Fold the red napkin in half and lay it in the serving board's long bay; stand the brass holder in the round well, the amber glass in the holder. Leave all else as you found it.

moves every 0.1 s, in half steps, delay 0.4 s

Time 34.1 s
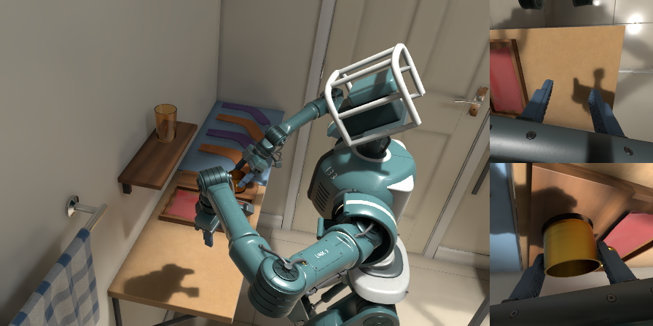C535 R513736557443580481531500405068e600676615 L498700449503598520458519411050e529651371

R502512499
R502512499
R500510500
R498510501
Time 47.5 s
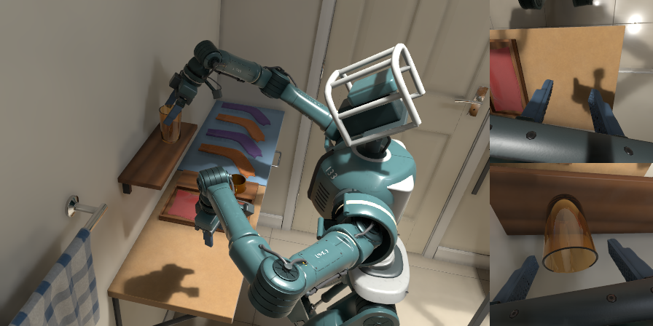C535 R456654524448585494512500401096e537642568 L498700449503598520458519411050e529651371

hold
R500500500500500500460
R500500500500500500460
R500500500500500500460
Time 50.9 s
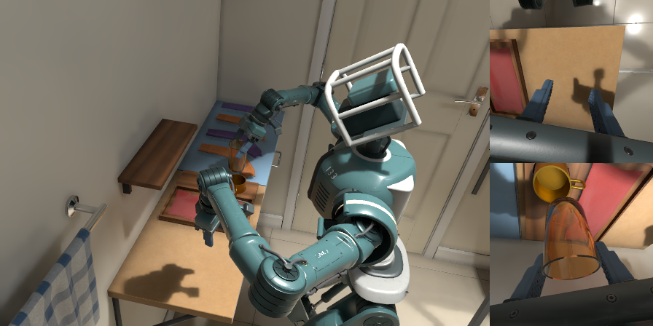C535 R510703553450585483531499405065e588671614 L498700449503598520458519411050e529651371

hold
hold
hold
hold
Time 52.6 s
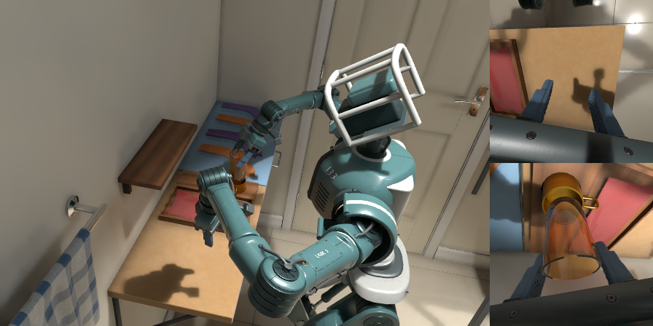C535 R511714556450585484531500405065e593673615 L498700449503598520458519411050e529651371

R500510500
R500510500
R500510500
R500510500
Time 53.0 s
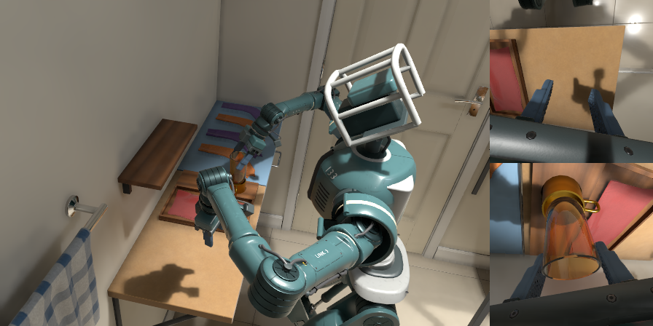C535 R511716556450585484531500405065e594674615 L498700449503598520458519411050e529651371

R500510500
R500512500
R500512500
R500510500
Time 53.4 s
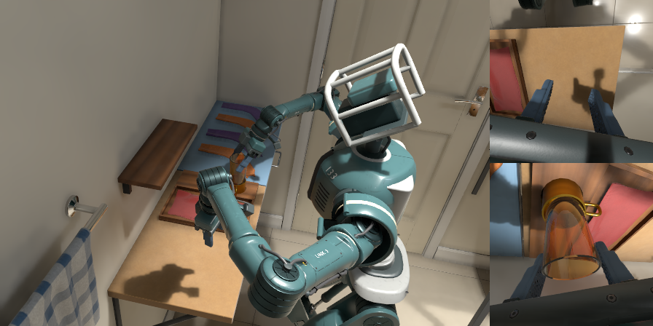C535 R511719556450585484531500405065e594674615 L498700449503598520458519411050e529651371

R500510500
R500510500
R500510500
R500510500
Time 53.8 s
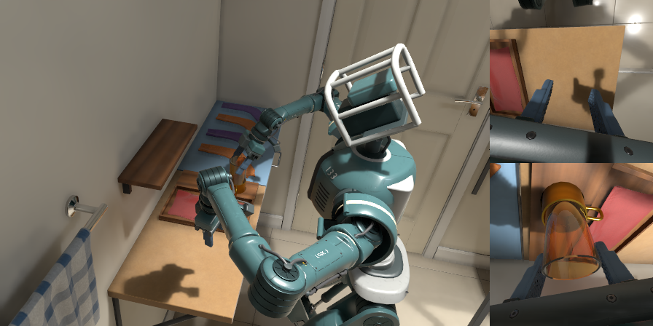C535 R511721556450585484531500405065e594675615 L498700449503598520458519411050e529651371

R500510500
R500510500
R502512499e496496498
R502512499
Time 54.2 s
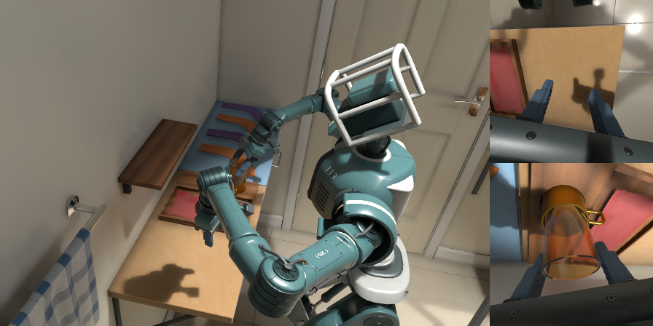C535 R511724556450585484531500405065e594676615 L498700449503598520458519411050e529651371

R500510500
R500510500
R500510500
R500510500
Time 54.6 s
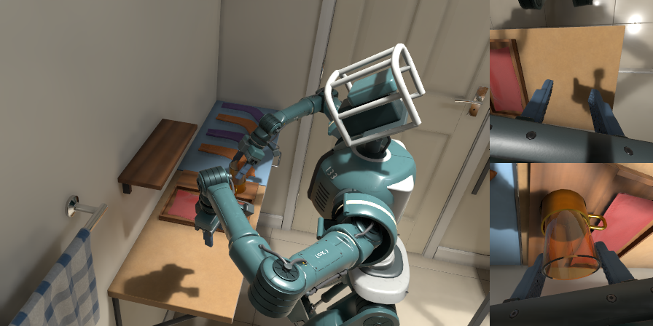C535 R511726556451585484531500405065e594676615 L498700449503598520458519411050e529651371

R500510500
R500500500
hold
hold
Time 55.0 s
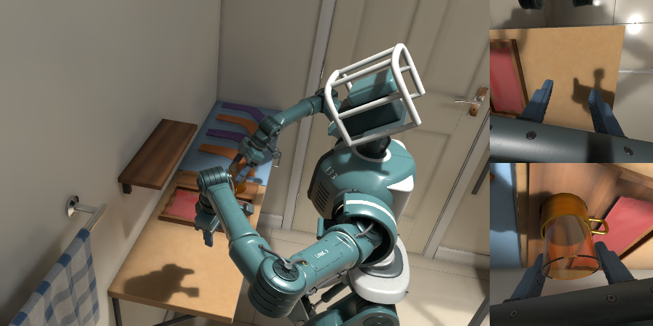C535 R511728556450585483531500405065e594676615 L498700449503598520458519411050e529651371

hold
hold
hold
R500500500500500500525
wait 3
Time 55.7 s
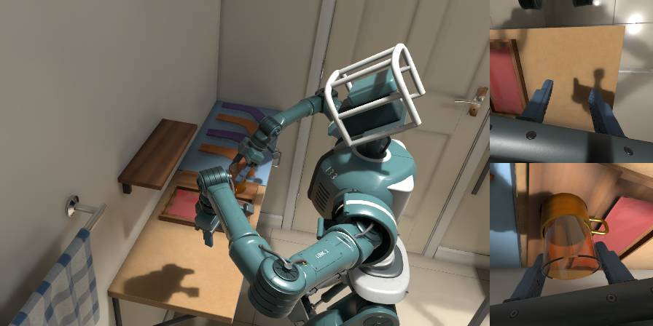C535 R511728556450585484531500405065e594676615 L498700449503598520458519411050e529651371

hold
hold
R501498502
R503490500
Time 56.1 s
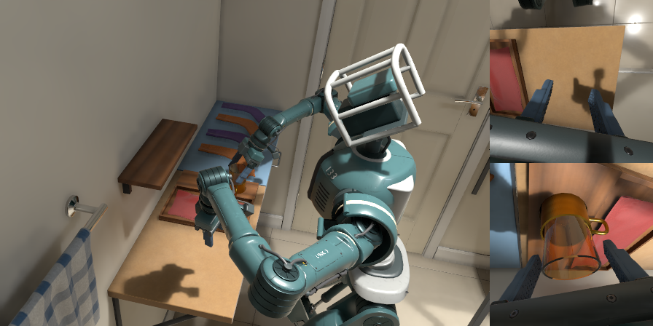C535 R511729556450585483531500405089e594676615 L498700449503598520458519411050e529651371

R506476501
R511460505
R516444505502500499500
R522426506
R526416508
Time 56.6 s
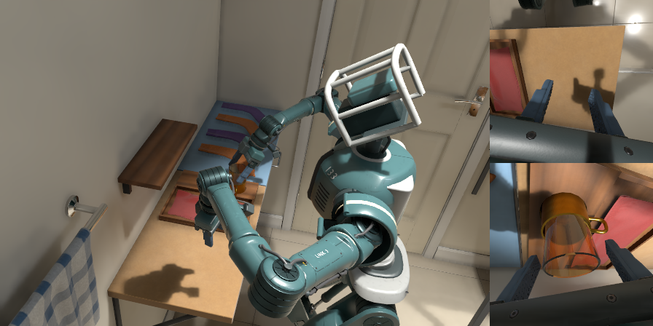C535 R511727556450585483531500405090e594676615 L498700449503598520458519411050e529651371

R529414509
R526422508
R520442507
R512464503
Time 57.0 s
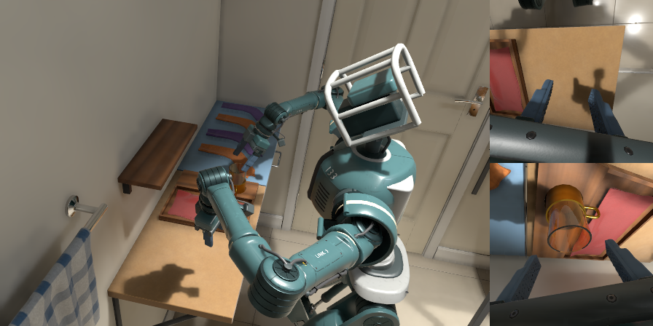C535 R515713558451585484531500405090e598672615 L498700449503598520458519411050e529651371

R504484502
hold
R500500500
hold
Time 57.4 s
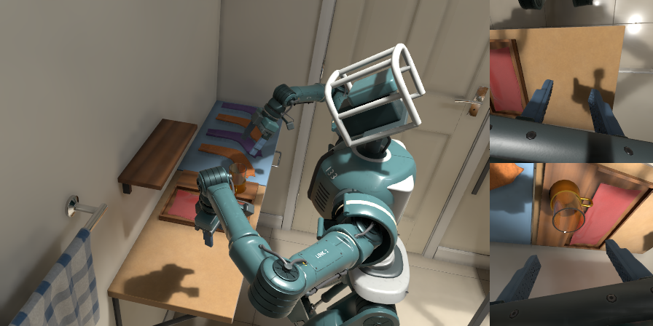C535 R520698559451585484531500405090e602669616 L498700449503598520458519411050e529651371

R500500500
hold
hold
hold
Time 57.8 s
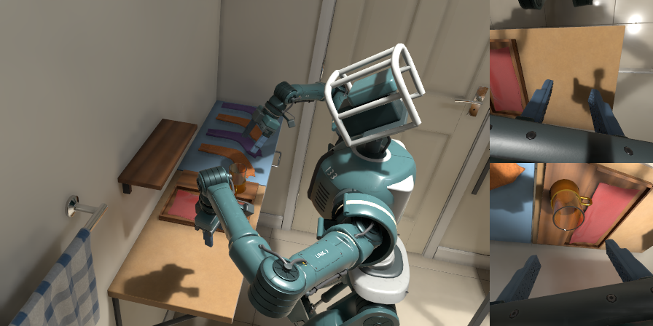C535 R520697559451586484531500405090e602669616 L498700449503598520458519411050e529651371

hold
hold
hold
hold
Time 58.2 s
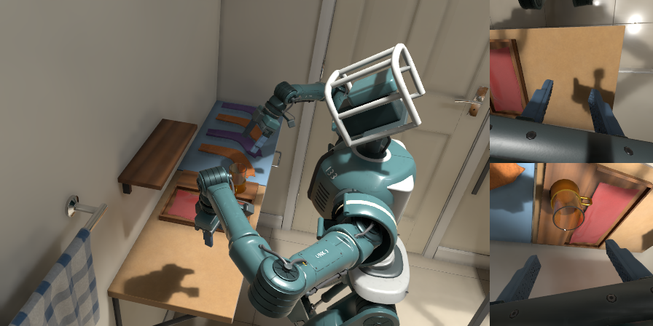C535 R520697559451586484531500405090e602669616 L498700449503598520458519411050e529651371

hold
hold
hold
hold
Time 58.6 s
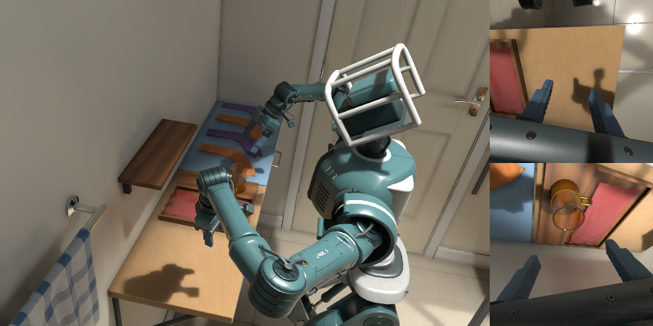C535 R520697559451586484531500405090e602669616 L498700449503598520458519411050e529651371

done
